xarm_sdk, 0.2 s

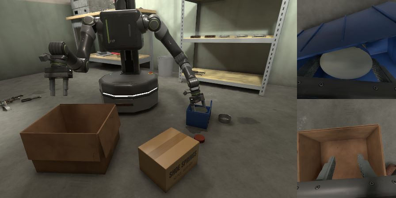R 689 -188 367, 41 1 -91, 1 -100 -1, 50. L 307 562 74, 24 25 -94, -71 70 0, 110. Camera 1341 294 616, -91 -9 -39, -8 100 -4
right.set_servo_cartesian([689.0, -188.3, 366.9, -179.4, -24.4, 0.2])
right.set_gripper_position(386)
left.set_servo_cartesian([306.9, 562.0, 73.6, -180.0, 20.2, -134.5])
left.set_gripper_position(850)

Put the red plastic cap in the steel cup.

right.set_servo_cartesian([687.7, -175.3, 368.6, -178.7, -24.0, -0.1])
right.set_gripper_position(108)
left.set_servo_cartesian([305.6, 560.4, 86.6, -180.1, 19.9, -134.7])
